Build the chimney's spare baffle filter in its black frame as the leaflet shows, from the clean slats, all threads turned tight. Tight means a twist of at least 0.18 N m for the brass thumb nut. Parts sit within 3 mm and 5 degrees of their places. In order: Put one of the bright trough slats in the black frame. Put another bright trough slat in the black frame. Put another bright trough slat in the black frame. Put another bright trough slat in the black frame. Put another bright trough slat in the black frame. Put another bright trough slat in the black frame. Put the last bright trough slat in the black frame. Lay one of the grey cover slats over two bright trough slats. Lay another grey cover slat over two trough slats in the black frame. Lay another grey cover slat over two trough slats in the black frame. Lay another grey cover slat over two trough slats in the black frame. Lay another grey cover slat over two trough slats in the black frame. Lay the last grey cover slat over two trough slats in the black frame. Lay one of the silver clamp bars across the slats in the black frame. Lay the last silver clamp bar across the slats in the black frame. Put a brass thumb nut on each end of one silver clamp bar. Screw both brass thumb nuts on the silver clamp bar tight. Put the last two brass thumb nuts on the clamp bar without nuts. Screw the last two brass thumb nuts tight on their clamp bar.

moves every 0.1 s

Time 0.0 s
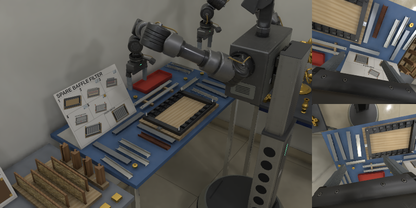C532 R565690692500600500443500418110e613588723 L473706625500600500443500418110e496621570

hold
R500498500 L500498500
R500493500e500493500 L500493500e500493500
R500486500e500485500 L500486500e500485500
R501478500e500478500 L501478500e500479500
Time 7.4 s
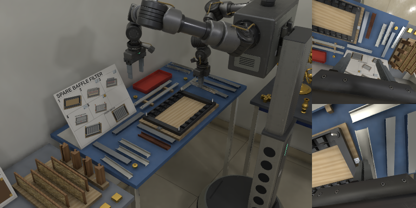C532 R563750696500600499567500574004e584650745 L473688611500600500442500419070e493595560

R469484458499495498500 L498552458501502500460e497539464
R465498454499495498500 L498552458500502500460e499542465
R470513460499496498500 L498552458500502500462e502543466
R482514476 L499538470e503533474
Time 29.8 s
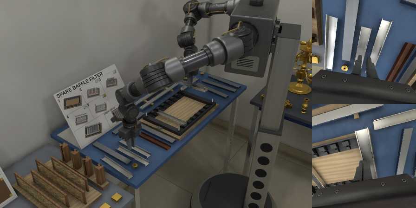C532 R547748688502600498562500578001e553651747 L466760567500600500562500578014e496647534

R505518451
R504525469 L501502501
R502526486
R501520497 L501499502
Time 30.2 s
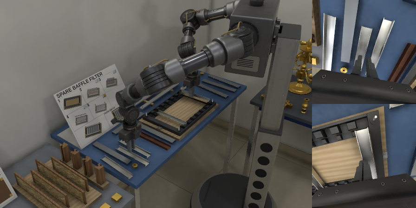C532 R548757677503600498562500578001e548661733 L466762567500600500562500578014e496649535

R500510501
hold
hold
hold
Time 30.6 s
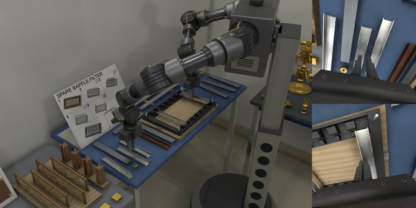C532 R548759677502600498562500578001e549662733 L466762567500600500562500578014e496649535

R500505500 L501507500500500500497
R500510501 L502513500500500500497
R501511501 L502517500
R500508500 L501515499
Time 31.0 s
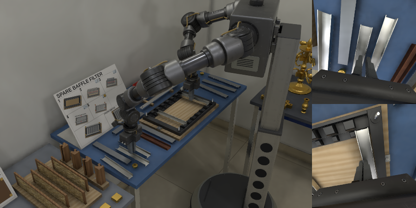C532 R548762677502600498562500578001e549665733 L466767567500600500562500578011e496651536

R499505501 L501510500
R497502502 L501506500
R498502502501500501500
R500503500502500502500
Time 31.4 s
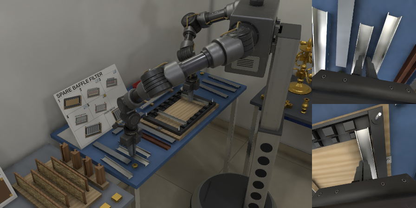C532 R548763677501600499562500578001e550665733 L467769567500600500562500578011e497654537

hold
R500501500500500501500
hold
L500500500500500500489
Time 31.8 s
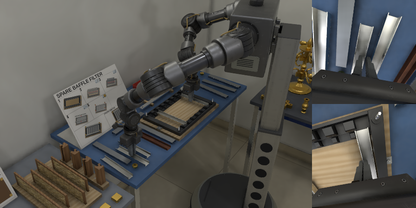C532 R548764677500600500562500578001e549666732 L467769567500600500562500578011e497654537

hold
hold
hold
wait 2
R500501500500500500510
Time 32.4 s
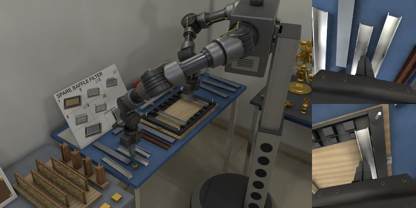C532 R548764677500600500562500578001e550666732 L467769567500600500562500578001e497654537

R500501500500500500508
hold
hold
R501494500 L500494500
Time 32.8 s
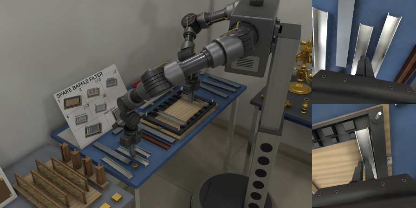C532 R548764677500600500562500578008e550666732 L467769567500600500562500578001e497654537

R501484500 L500483500
R500473503500503500530 L501469503
R501464508500507500500e493471508 L505456507
R502465518500515500500e499471519 L511454516
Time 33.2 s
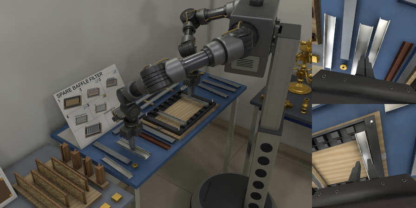C532 R548753679499600500567501574028e548660734 L468756568500600500562500578001e497647533

R504473532500523499500 L520462529
R505486546500532499500 L530477542499500499500
R505495556500540500500 L536489553
R505499559500545500500 L539496560499500498500e485504538
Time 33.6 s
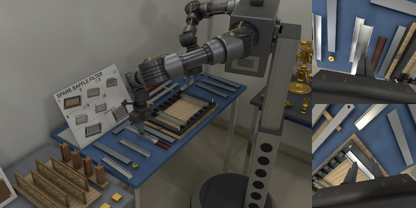C532 R549747694500600500590500543038e555653750 L477747582500600500562500578001e495642536

R506501558500547500500 L541500560e485507544
R506500557500547500500 L541500559e486508551
R506500557500547500500 L541500557499500499500
R505502557500543500500 L540500557
